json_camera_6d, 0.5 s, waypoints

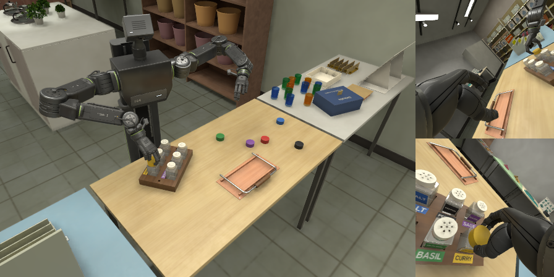R -245 94 1272, -3 79 62, 79 40 -47, 37, tips 12 15 104, 20 65 105, 5 65 105, -9 36 47, -18 36 43. L 145 -198 1427, -11 98 14, 15 -12 98, 49, tips 13 -8 105, 20 -70 105, 5 -70 105, -8 -34 55, -17 -32 50. Base. Camera 970, 2 -79 -61
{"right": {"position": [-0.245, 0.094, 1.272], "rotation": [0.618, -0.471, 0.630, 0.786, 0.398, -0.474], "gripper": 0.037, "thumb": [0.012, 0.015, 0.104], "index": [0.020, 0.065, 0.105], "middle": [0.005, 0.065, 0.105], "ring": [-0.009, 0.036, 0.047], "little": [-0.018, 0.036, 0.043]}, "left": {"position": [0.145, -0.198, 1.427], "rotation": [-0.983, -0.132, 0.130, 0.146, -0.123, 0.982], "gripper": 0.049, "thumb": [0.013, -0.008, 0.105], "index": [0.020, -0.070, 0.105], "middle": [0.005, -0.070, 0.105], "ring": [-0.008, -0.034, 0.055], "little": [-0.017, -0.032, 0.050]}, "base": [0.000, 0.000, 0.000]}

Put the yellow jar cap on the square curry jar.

{"right": {"position": [-0.244, 0.094, 1.275], "rotation": [1.000, 0.011, 0.018, 0.007, 0.615, -0.789], "gripper": 0.023, "thumb": [0.015, 0.037, 0.099], "index": [0.019, 0.054, 0.103], "middle": [0.005, 0.055, 0.103], "ring": [-0.009, 0.036, 0.047], "little": [-0.018, 0.035, 0.043]}, "left": {"position": [0.145, -0.198, 1.427], "rotation": [-0.983, -0.132, 0.129, 0.146, -0.124, 0.981], "gripper": 0.049, "thumb": [0.013, -0.008, 0.105], "index": [0.020, -0.070, 0.105], "middle": [0.005, -0.071, 0.106], "ring": [-0.008, -0.034, 0.055], "little": [-0.017, -0.032, 0.050]}, "base": [0.000, 0.000, 0.000]}
